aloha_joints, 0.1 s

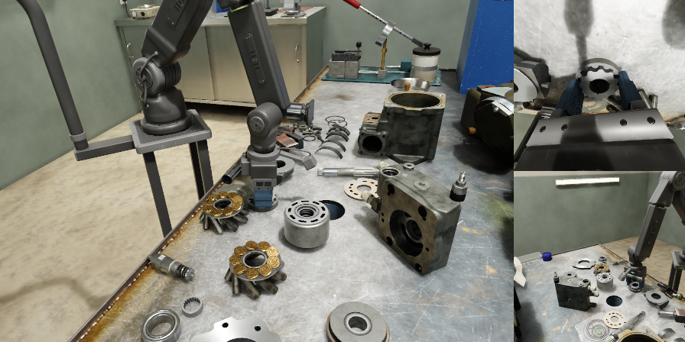R joints -37 36 128 0 21 -31, 276 151 30, -7 -5 -100, 93 -37 -5, 57. Camera 926 -94 490, -82 29 -50, 37 92 -7
[-0.653, 0.629, 2.234, 0.008, 0.363, -0.549, 0.61]

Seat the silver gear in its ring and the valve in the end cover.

[-0.656, 0.618, 2.277, 0.006, 0.275, -0.544, 0.50]
